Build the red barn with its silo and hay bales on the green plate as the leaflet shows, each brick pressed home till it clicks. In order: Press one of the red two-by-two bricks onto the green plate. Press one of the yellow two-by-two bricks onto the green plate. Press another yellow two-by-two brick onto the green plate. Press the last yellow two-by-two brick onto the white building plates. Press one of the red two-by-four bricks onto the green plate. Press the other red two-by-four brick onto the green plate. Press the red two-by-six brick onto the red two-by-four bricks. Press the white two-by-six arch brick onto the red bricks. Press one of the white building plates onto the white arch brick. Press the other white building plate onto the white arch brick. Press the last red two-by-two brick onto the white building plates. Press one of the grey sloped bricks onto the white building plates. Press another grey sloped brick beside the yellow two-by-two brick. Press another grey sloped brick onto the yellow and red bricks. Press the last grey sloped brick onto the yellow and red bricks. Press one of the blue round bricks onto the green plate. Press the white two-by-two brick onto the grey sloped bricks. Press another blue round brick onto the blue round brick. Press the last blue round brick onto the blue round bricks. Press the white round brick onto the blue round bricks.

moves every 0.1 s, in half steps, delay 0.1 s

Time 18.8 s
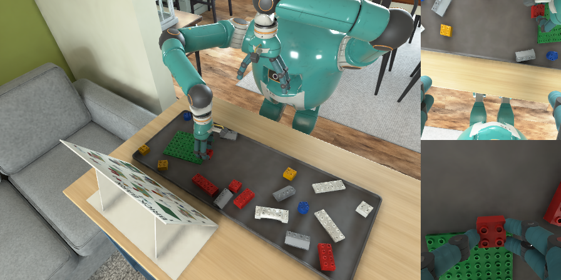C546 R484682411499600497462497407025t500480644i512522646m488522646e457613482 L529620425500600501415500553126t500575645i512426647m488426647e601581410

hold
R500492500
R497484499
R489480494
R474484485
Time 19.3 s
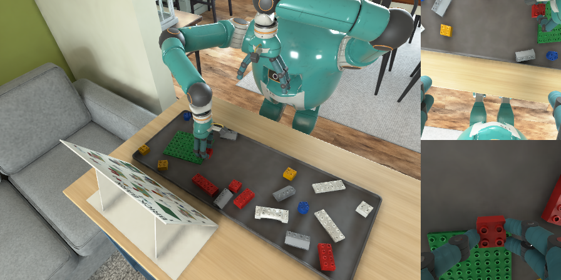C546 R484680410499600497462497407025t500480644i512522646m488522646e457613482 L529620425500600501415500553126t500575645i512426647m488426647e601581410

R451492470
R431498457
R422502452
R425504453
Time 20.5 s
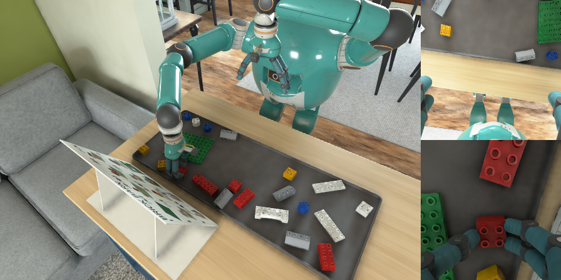C546 R461688396500600497462497407025t500480644i512522646m488522646e463622473 L529620425500600500415500553126t500575645i512426647m488426647e601581410

hold
R500502500
Rt500529486i500473488m500473489
hold
Rt500516494i500486495m500486495
R500500500t500501500i500500501m500500501
R500498500t500499500i500501500m500501500
R500496500t500498500i500502500m500502500
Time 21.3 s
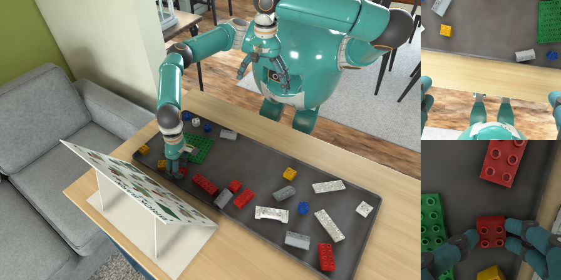C546 R462688396500600497462497407028t500478645i512523647m488523647e463622473 L529620425500600501415500553126t500575645i512426647m488426647e601581410

R500482500502500499500t500497499i500503499m500503499
R502456499504500498500t500492500i500508500m500508500
R504454498506500500500t500488500i500510500m500510500
R502474499t500490501i500508500m500508500
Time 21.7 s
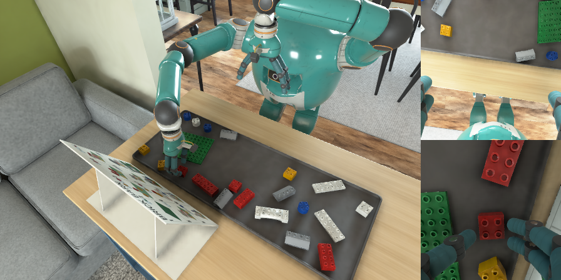C546 R462682396500600499462499407038t500473645i512528646m488528646e464621472 L529620425500600501415500553126t500575645i512426647m488426647e601581410

hold
hold
hold
R499518498t500505500i500495500m500495500
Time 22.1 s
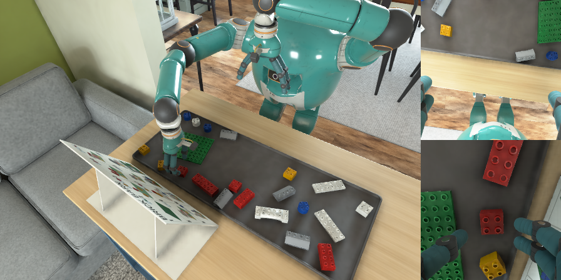C546 R462680396500600500462500407052t500465645i512534646m488534646e466620471 L529620425500600501415500553126t500575645i512426647m488426647e601581410

R498534496497500499500
R499536498t500505500
R499526498t500505500i500495500m500495500
R500514500t500505500i500495500m500495500
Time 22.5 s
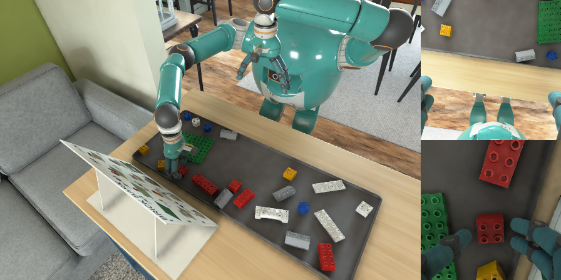C546 R462686396500600499462500407043t500470645i512530646m488530646e465622471 L529620425500600501415500553126t500575645i512426647m488426647e601581410

R500508500t500505500i500495500
Rt500505500i500495500m500495500
Rt500505500i500495500m500495500
Rt500505500i500495500
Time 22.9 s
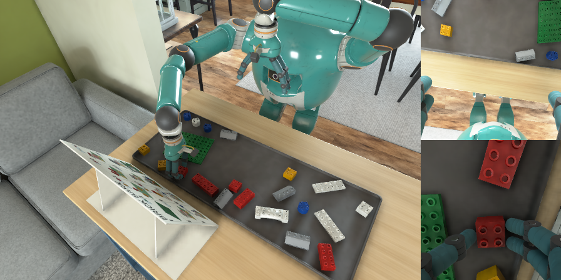C546 R462687396500600499462500407031t500476645i512524646m488524646e465624471 L529620425500600501415500553126t500575645i512426647m488426647e601581410

Rt500501500i500499500m500499500
Rt500512496i500491498m500491498
Rt500524489i500482493m500482493
R500498500t500533482i500474489m500474489
R500492500t500531483
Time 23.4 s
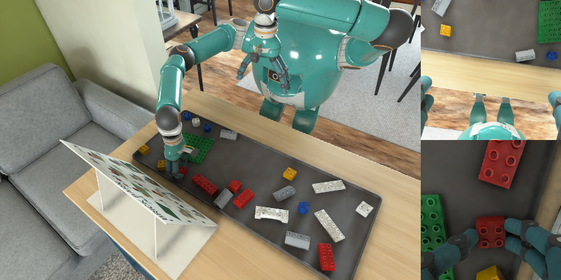C546 R462687396500600499462499407026t500479645i512522647m488522646e465624471 L529620425500600501415500553126t500575645i512426647m488426647e601581410

R500480500t500531484i500474490m500474490
R502464504i500474489
R505454511
R513466531e477466529 Le498500501
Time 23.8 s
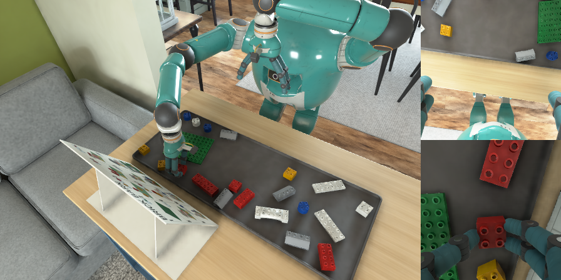C546 R462683396500600499462499407025t500480644i512522646m488522646e465622471 L529620425500600501415500553126t500575645i512426647m488426647e601581410

R522486554502500499500
R528498573502502499500
R530504578
R523512562501502497500
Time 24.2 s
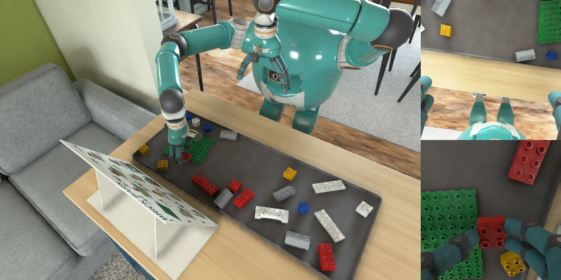C546 R466679406500600500462500408025t500480644i512522646m488522646e457615481 L529620425500600501415500553126t500575645i512426647m488426647e601581410

R516520539
R509516518
hold
R500500500
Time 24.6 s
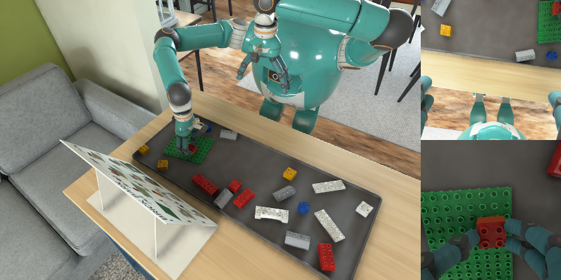C546 R470681416501600500461500408025t500480644i512522646m488522646e451615489 L529620425500600501415500553126t500575645i512426647m488426647e601581410

hold
R500502500
R501512502496500502500
R503520501493500503500e494498511
R503518501493500503500
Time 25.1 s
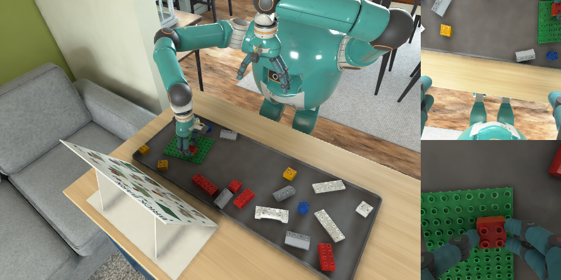C546 R470683416500600498461498408025t500480644i512522646m488522646e451616490 L529620425500600501415500553126t500575645i512426647m488426647e601581410

R501512502
hold
hold
R499504503502498499500
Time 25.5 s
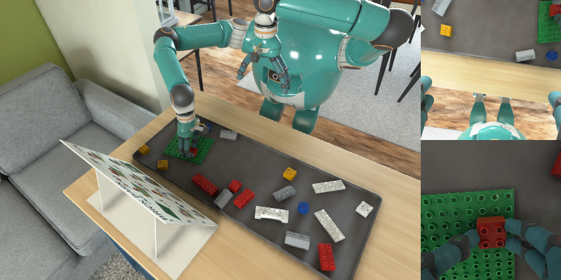C546 R470685416499600495461495408025t500480644i512522646m488522646e450615491 L530620425500600500415500553126t500575645i512426647m488426647e601581410

hold
R499504503
hold
hold
R499512503
